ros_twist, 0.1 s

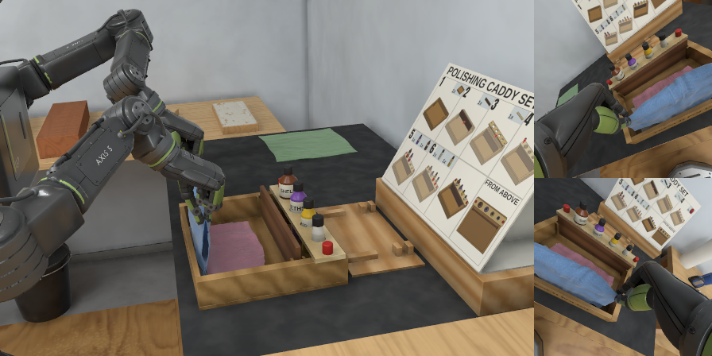R 437 -238 157, 0 5 -100, 100 3 0, 0, tips 16 39 126, 18 52 126, 6 45 62, -10 43 56, -22 42 51. L 427 -21 160, 1 -5 -100, -100 -5 -1, 0, tips 15 -38 125, 16 -53 126, 6 -45 63, -10 -43 56, -22 -42 51. Base. Camera 386 -1121 591, 17 91 -39, 98 -20 -5

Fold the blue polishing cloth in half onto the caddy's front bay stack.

right_twist: {linear: {x: 0.020, y: 0.002, z: -0.013}, angular: {x: 0.00, y: 0.00, z: 0.00}}
right_gripper: {position: 0.000}
right_thumb: {thumb_x: 0.000, thumb_y: 0.000, thumb_z: 0.000}
right_index: {index_x: 0.000, index_y: 0.000, index_z: 0.000}
right_middle: {middle_x: 0.000, middle_y: 0.000, middle_z: 0.000}
right_ring: {ring_x: 0.000, ring_y: 0.000, ring_z: 0.000}
right_little: {little_x: 0.000, little_y: 0.000, little_z: 0.000}
left_twist: {linear: {x: 0.023, y: 0.000, z: -0.019}, angular: {x: 0.00, y: 0.00, z: 0.00}}
left_gripper: {position: 0.000}
left_thumb: {thumb_x: 0.000, thumb_y: 0.000, thumb_z: 0.000}
left_index: {index_x: 0.000, index_y: 0.000, index_z: 0.000}
left_middle: {middle_x: 0.000, middle_y: 0.000, middle_z: 0.000}
left_ring: {ring_x: 0.000, ring_y: 0.000, ring_z: 0.000}
left_little: {little_x: 0.000, little_y: 0.000, little_z: 0.000}
cmd_vel: {linear: {x: 0.000, y: 0.000}, angular: {z: 0.00}}
